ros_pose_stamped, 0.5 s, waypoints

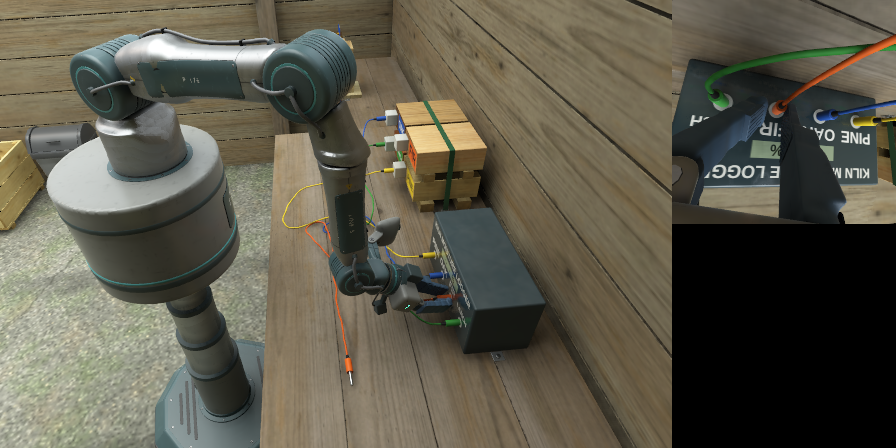R 574 -324 62, 83 -2 -56, 12 98 14, 22. Camera 191 -873 810, 20 74 -65, 95 -30 -4
pose: {position: {x: 0.5739, y: -0.3244, z: 0.0620}, orientation: {x: 0.086, y: 0.879, z: 0.033, w: 0.469}}
gripper: {position: 0.0217}

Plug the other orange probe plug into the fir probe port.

pose: {position: {x: 0.5259, y: -0.3266, z: 0.0834}, orientation: {x: 0.197, y: 0.860, z: -0.028, w: 0.469}}
